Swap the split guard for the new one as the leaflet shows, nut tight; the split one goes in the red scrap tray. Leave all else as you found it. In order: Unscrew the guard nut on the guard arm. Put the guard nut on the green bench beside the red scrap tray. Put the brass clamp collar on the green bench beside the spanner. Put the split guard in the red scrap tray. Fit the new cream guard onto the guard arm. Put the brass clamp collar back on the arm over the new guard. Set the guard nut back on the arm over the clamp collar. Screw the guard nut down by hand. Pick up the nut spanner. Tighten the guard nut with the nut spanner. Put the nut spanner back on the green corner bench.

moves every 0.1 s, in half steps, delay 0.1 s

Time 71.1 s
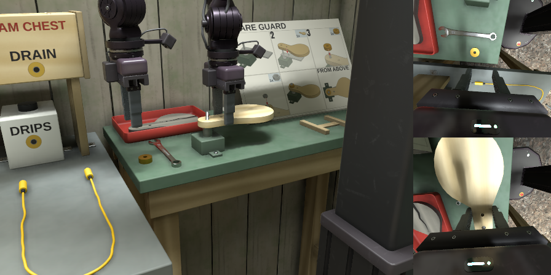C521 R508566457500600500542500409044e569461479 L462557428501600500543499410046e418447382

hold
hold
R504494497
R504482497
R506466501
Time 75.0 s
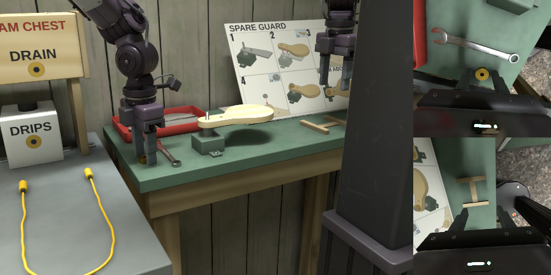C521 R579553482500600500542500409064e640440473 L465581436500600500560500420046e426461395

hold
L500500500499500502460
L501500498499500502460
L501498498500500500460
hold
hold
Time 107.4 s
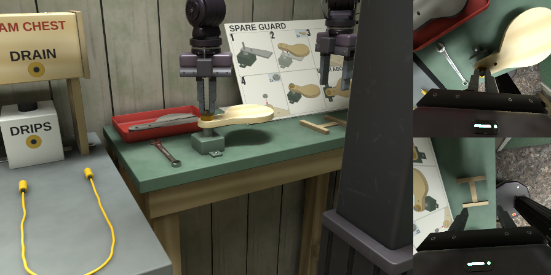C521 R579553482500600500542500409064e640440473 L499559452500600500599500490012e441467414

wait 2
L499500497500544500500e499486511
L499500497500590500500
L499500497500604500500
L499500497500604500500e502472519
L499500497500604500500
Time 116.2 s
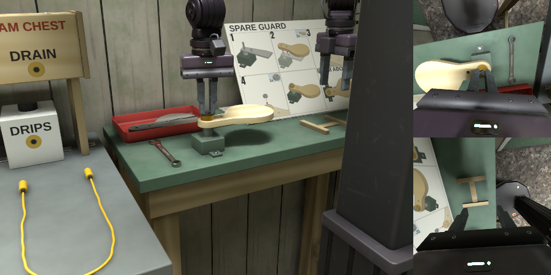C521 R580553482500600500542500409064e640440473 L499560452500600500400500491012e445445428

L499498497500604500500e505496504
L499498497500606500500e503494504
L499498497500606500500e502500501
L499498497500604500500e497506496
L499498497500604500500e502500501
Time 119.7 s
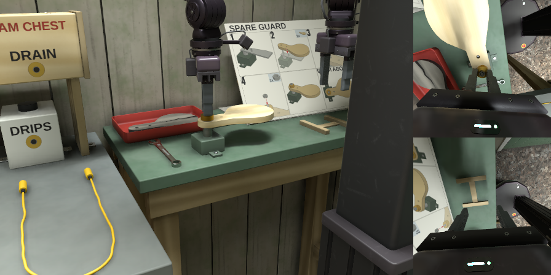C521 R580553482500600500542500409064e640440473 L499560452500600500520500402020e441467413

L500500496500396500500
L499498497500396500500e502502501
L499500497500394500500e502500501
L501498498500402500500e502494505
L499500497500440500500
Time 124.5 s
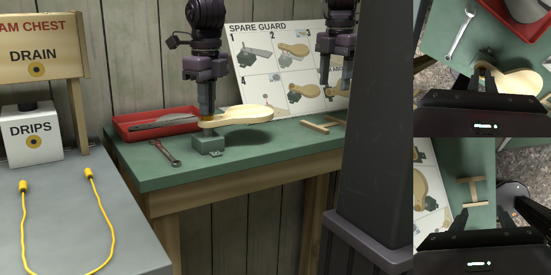C521 R579553482500600500542500409064e640440473 L499560452500600500558500581012e449439432

L499498497500500500508
hold
hold
L499496497
L497484496500494500500
L494474495500484500518
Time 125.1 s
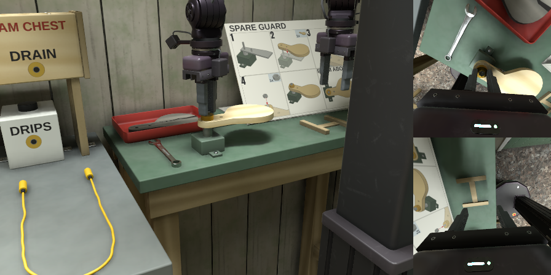C521 R580553482500600500542500409064e640440473 L499560453500600500558500581020e449439432

L486476489500450500500
L476486481500416500500
L470496479500404500500
L469500481502402501500
L472500480502400501500
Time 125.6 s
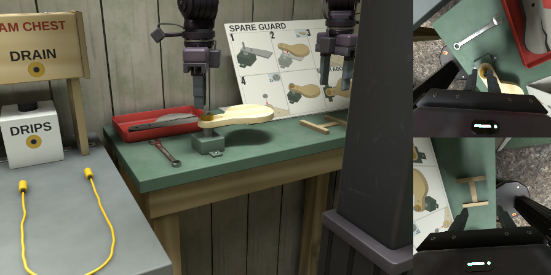C521 R580553482500600500542500409064e640440473 L495555450500600500506500600028e441440425

L471498482500400500500
L471498482500400500500
L472500480500400500500
L471500482500400500500e475514464
L471500482500402500500e477512464
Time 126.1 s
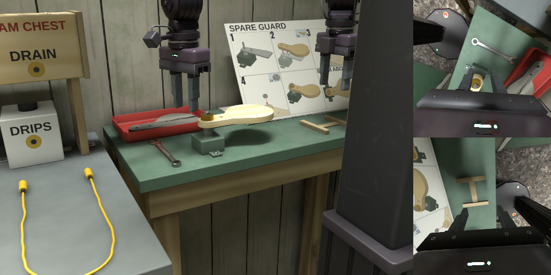C521 R580553482500600500542500409064e640440473 L486555445500600500416500554038e430447412

L471500482502402501500e478514463
L471506482502402501500e480514464
L475524483500412500500e488524470
L480544486500426500500e496532476
L489562490500458500500
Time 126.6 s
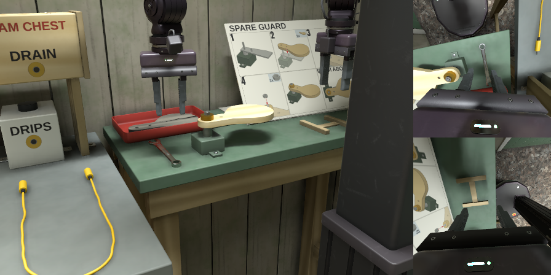C521 R579553482500600500542500409064e640440473 L479558441500600500403500476038e426451404

L495570496500486500500
L499560497
L501540498
L501518498
hold
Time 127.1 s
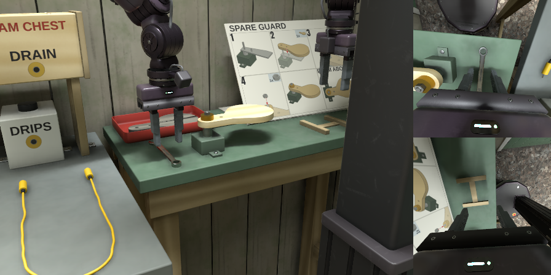C521 R579553482500600500542500409064e640440473 L478573440500600500410500457038e429459403

hold
L499510497502500501488
L500524496
L500526496
L500524496
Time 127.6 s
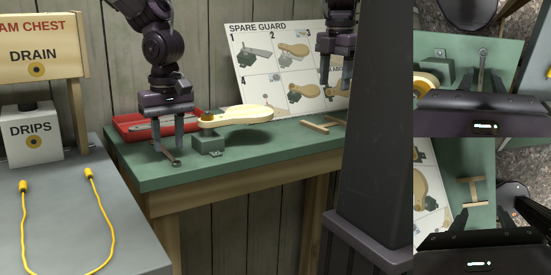C521 R579553482500600500542500409064e640440473 L478577439500600500410500457038e430461403

L501520498
L501516498
L501510498
L499504497500498500500
hold
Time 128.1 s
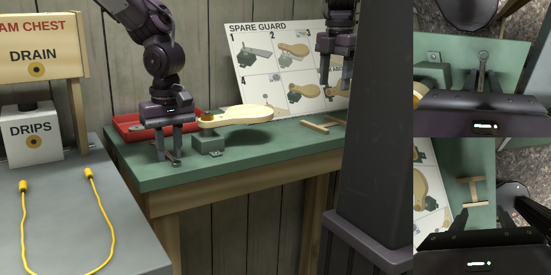C521 R579553482500600500542500409064e640440473 L478582439500600500410500457026e432464404

hold
L499502497500500500474
hold
hold
hold
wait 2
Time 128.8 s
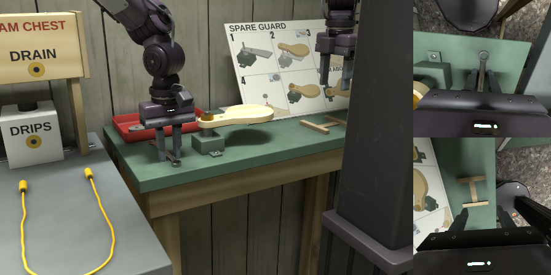C521 R579553482500600500542500409064e640440473 L478582439500600500410500457016e432464404

hold
hold
L497488496
L497472496
L500450500
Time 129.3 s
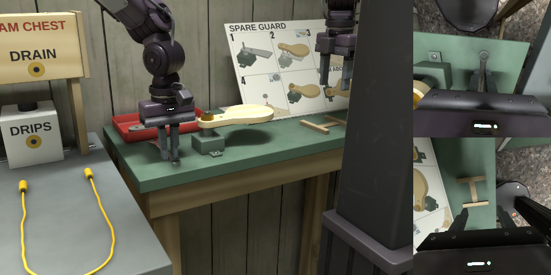C521 R579553482500600500542500409064e640440473 L478580439500600500410500457012e431464404

L501432498e483464498
L506408501500496500500e480454499
L520396505500488500500e487458505
L550424516500466500500e512486530
L580464528500444500500e543518559
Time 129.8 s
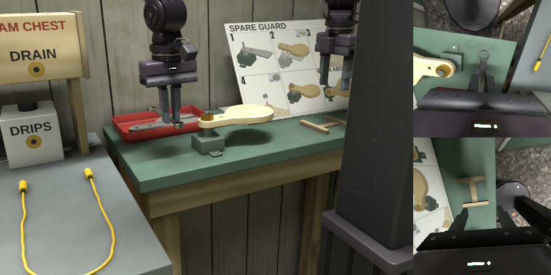C521 R579553482500600500542500409064e640440473 L481558441500600501414501450012e427454403

L594488535499434502500e562534570
L598496537500432500500
L599498535500432500500
L596498531500434500500e579514565
L595498533503434499500e583496567
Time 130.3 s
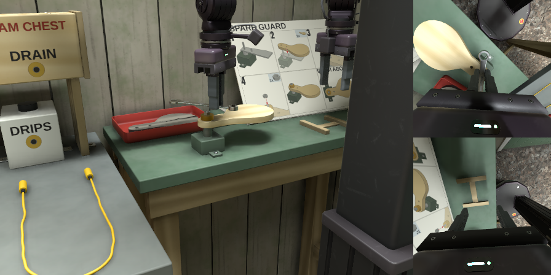C521 R580553482500600500542500409064e640440473 L507556451500600499460499408012e442462419

L593498534503434499500e586496557
L585500530500438500500e584496547
L572504526500448500500e575500534
L546514516503466499500e550508516
L518522504503484499500
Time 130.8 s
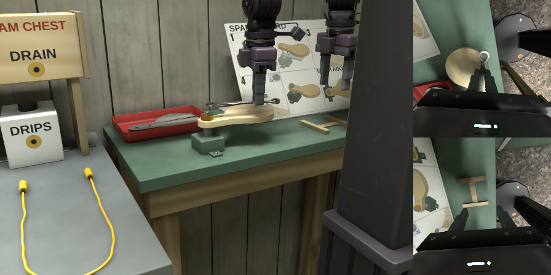C521 R580553482500600500542500409064e640440473 L530557460500600500514500401012e465461434

L503514499
hold
L497498496500500500500
hold
hold
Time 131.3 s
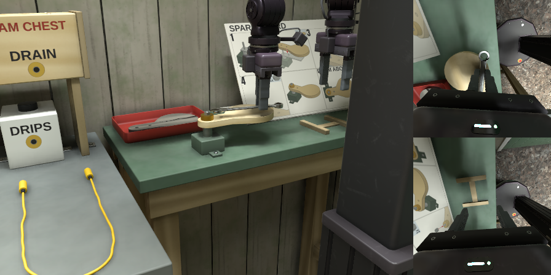C521 R579553482500600500542500409064e639440473 L531559460500600501518501402012e468463434

L498500495
L495500491497500501500
L492500489
L491498491
L490498493
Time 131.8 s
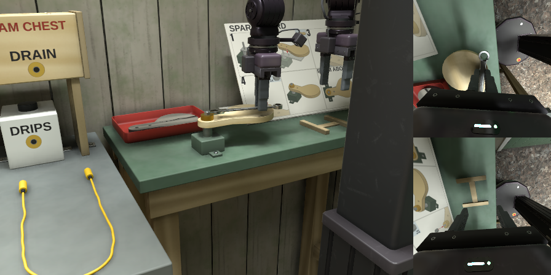C521 R580553482500600500542500409064e639440473 L530560459500600499518499402012e467463433

L492498494
L491500496500498500500
L488500497
L488498497
L489498499
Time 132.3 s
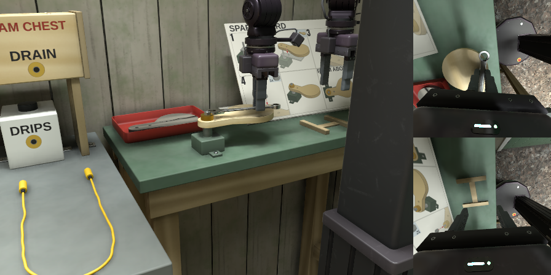C521 R580553482500600500542500409064e640440473 L529560459500600500518500402012e465463433

L493498501
L495500502
L495500497
L493498492
L492498489
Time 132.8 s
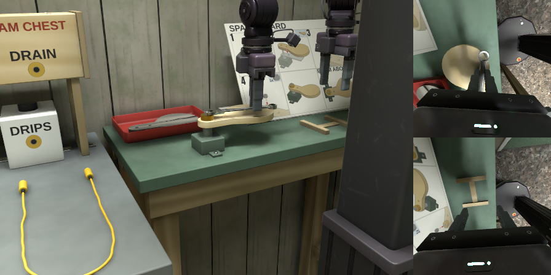C521 R580553482500600500542500409064e639440473 L527560459500600499519499402012e464463432

L492498489
hold
hold
hold
L499500488500506500500
L501500480500516500500
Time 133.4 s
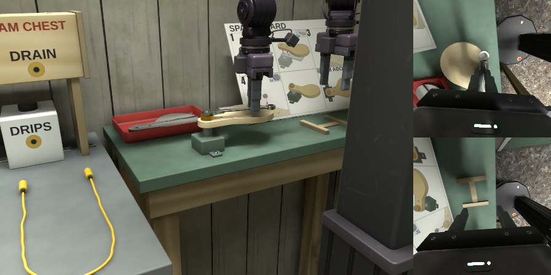C521 R580553482500600500542500409064e640440473 L526560458500600500518500402012e463463432

L501498471500524500500
L500498464500530500500
L498498459500534500500
L496498458497534501500
L493498459497534501500
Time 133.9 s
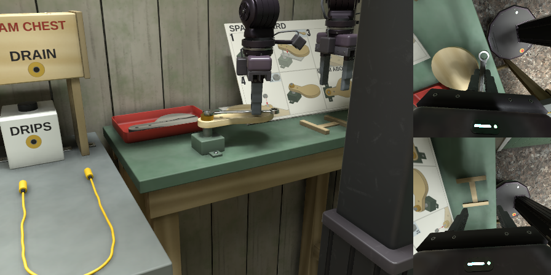C521 R580553482500600500542500409064e640440473 L527560451500600501494501400012e461462431

L490498457497534501500
L487498458498534499500
L484498459497534501500e488486501
L480498459497534501500e490484502
L478498458499534502500
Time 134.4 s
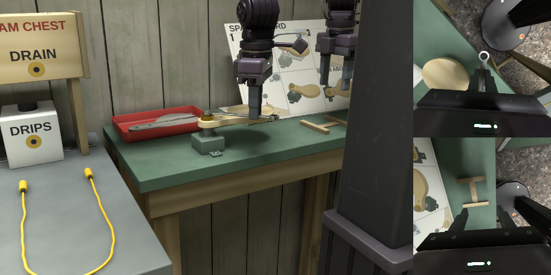C521 R580553482500600500542500409064e640440473 L525560442500600500461501408012e458460431

L475500459499534502500
L472498462497534501500
L469498463496534503500
L467500464498534504500
L463500466498534504500
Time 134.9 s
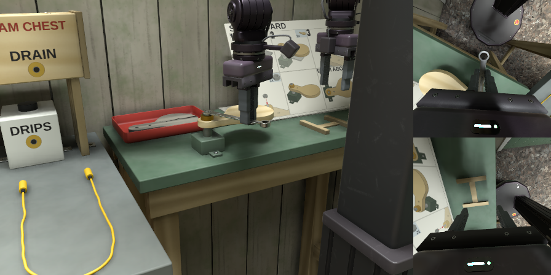C521 R580553482500600500542500409064e640440473 L520560434501600501433501426012e453457430

L460500467496534503500
L459500471498534504500
L456500472498534504500
L452500475497534505500
L451500478497534505500
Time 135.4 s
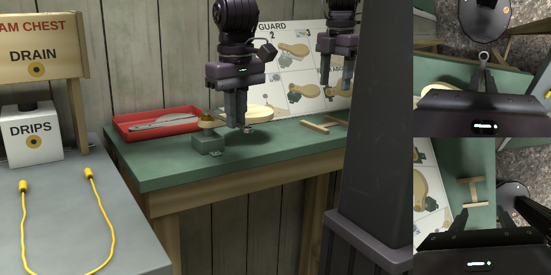C521 R580553482500600500542500409064e639440473 L513560428502600501412502452012e447452427

L449500482497534505500
L448500484498534504500e468492475
L446500487500534504500e463502466
L444500491499534506500e466504465
L443500494499534506500e470504465
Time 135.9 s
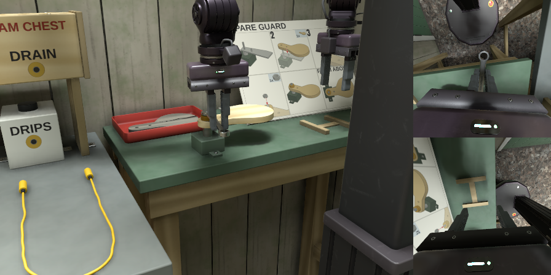C521 R580553482500600500542500409064e639440473 L503560425503600500401503487012e437450419

L443500499499534506500e473498469
L441500502501532507500e478490476
L441500507501532507500e480490477
L441500511501534507500e481494475
L441500516501534507500
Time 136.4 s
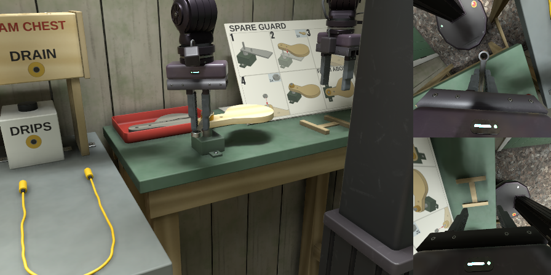C521 R580553482500600500542500409064e639440473 L495560425503600499402503517012e431449411

L441500520503532508500
L441500525503532508500e488488488
L442500527503534508500e486496482
L444500533504534506500
L447500536505532507500
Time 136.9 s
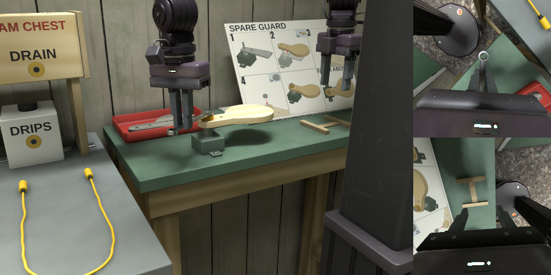C521 R580553482500600500542500409064e639440473 L486560428503600498413504549012e427447406

L447500541505532507500
L449500546505534507500e499492502
L451498550507534508500e499500497
L454498553507532508500e502496505
L458498555508532506500
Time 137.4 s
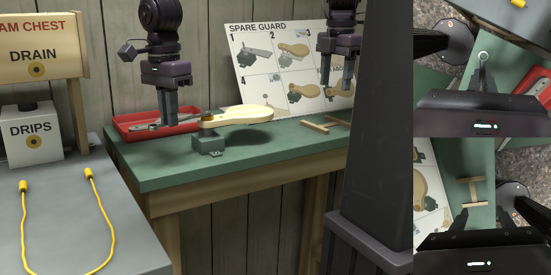C521 R580552481500600500542500409064e639440473 L479560433503600496434505575012e426446405

L463498553510526507500
L469498550510518507500
L474498545510510507500
hold
hold
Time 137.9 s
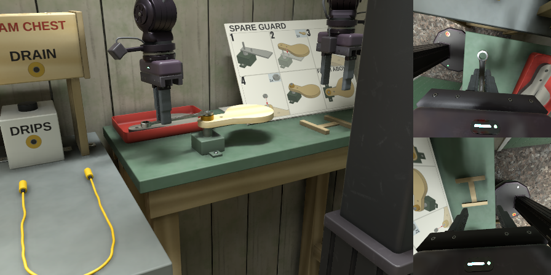C521 R580552481500600500543500409064e639440473 L476560437503600494450506587013e427445407

hold
L480496532513496506500
L488496521513490506500
L496496509511488505500
L502496496507486503500
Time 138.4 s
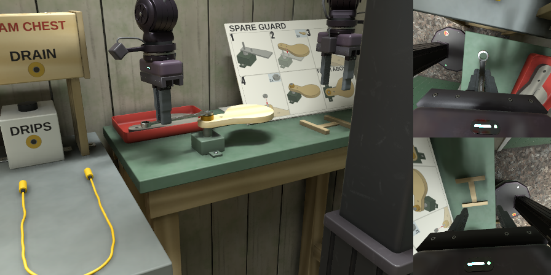C521 R580553482500600500542500409064e639440473 L476560437501600497447503585012e426445406

L499496484505488503500
L493494474504490502500
L487484472502492501500
L490476480500488500500
L495480493500468500500
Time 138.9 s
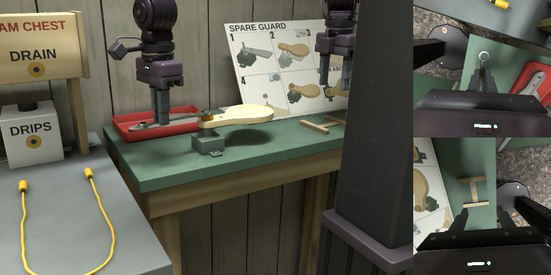C521 R579553482500600500542500409064e640440473 L475558433500600500440500580012e424444402

L503488508500444500500
L507496512500434500500
L507498512500434500500
L507498512502434501500e505510507
L506498510502434501500e507510508
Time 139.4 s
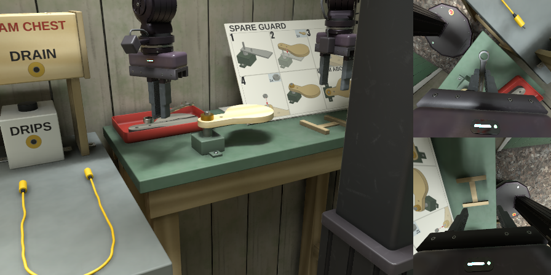C521 R579553482500600500542500409064e640440473 L476556435500600499409500542012e423446400

L506500510500432500500e505512504
L506500510500432500500e505514504
L506504510502434501500e506516505
L506514510502436501500
L505536509500454500500
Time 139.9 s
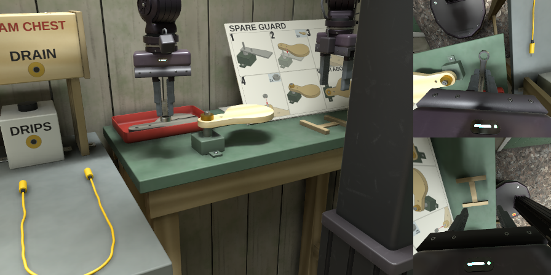C521 R579553482500600500542500409064e640440473 L477556438500600500402500479012e425450401

L503560504500476500500
L501572498503490499500
L499572497
L499562497
L499550497
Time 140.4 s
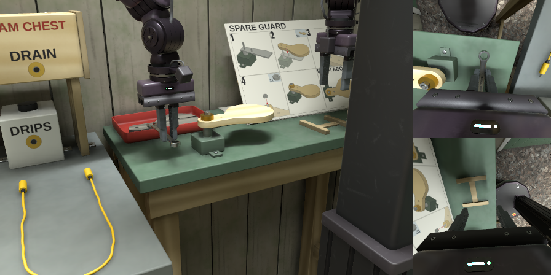C521 R579553482500600500542500409064e640440473 L478572439500600500410500457012e429459403

L499538497
L499526497500500500514
L501512498
L501502498
hold
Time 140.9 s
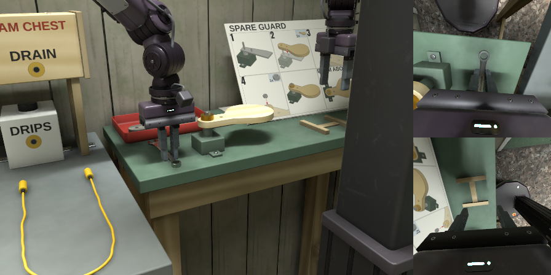C521 R579553482500600500542500409064e640440473 L478582439500600499410500457012e432464404

hold
hold
hold
hold
L500484500
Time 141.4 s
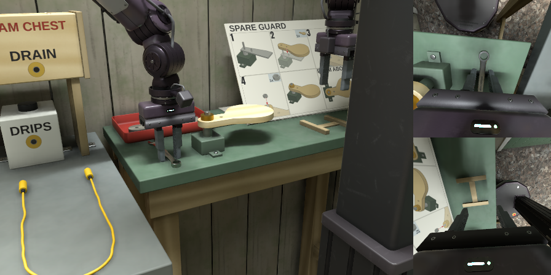C521 R579553482500600500542500409064e640440473 L478582439500600500410500457026e432464404

L500464500
L499434497e482462500
L501410494500500500524
L503392488
L509386478
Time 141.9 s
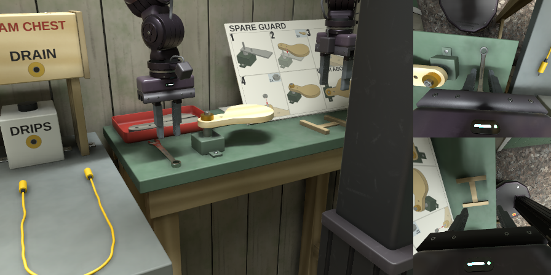C521 R579553482500600500542500409064e640440473 L479562439500600500410500457026e426454401

L517398460
L523420449
L519444456
L513464469
L506484483
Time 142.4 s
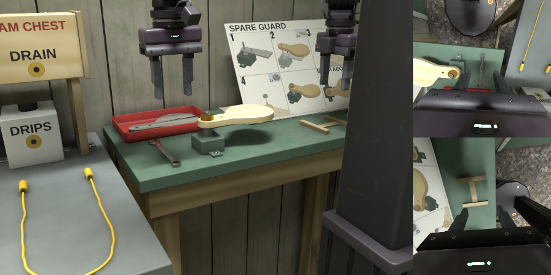C521 R579553482500600500542500409064e640440473 L483542428500600500410500457050e422447397

L501494494
hold
hold
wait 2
L502500496
hold
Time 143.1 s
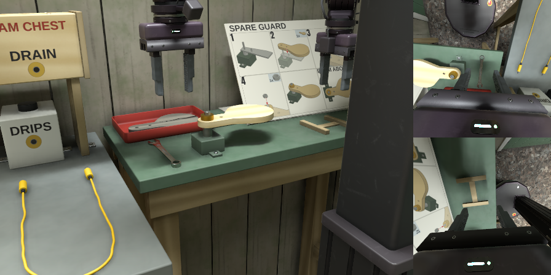C521 R579553482500600500542500409064e640440473 L483542428500600500410500457050e422447397

L501500498
hold
hold
hold
hold
